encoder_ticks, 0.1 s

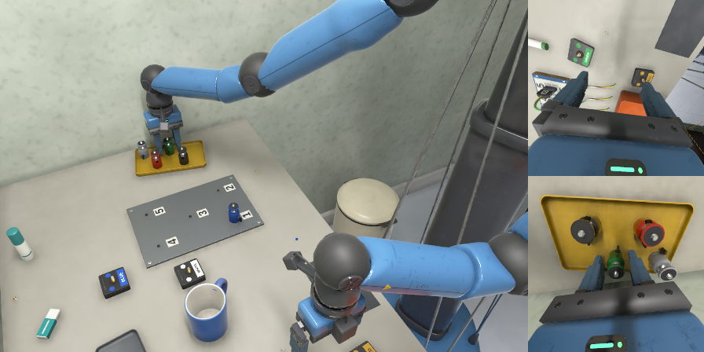R joints 75 42 38 0 -80 38, 234 -771 28, 0 1 -100, 92 -38 0, 44. L joints -36 20 94 0 -114 107, 457 -59 133, 0 -1 -100, -95 32 0, 94. Torso joints 702. Base. Camera 779 92 834, -54 -49 -69, -67 75 0
2896,2529,2477,2051,1134,2480,44,1638,2280,3117,2050,750,3268,94,702,0,0,2048

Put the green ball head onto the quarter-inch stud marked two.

2896,2530,2474,2051,1136,2480,4,1638,2280,3117,2050,750,3268,94,702,0,0,2048
